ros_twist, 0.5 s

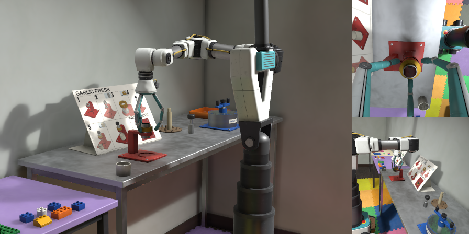R 447 110 127, 0 0 -100, -87 49 0, 66, tips 0 -39 200, 35 20 200, -34 20 200. Base. Camera -744 1829 551, 51 -84 -18, -85 -52 1

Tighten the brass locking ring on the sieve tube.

twist: {linear: {x: 0.000, y: 0.000, z: 0.000}, angular: {x: 0.00, y: 0.00, z: -0.03}}
gripper: {position: 0.036}
thumb: {thumb_x: 0.000, thumb_y: 0.045, thumb_z: -0.008}
index: {index_x: -0.051, index_y: -0.028, index_z: -0.011}
middle: {middle_x: 0.051, middle_y: -0.029, middle_z: -0.011}
cmd_vel: {linear: {x: 0.000, y: 0.000}, angular: {z: 0.000}}
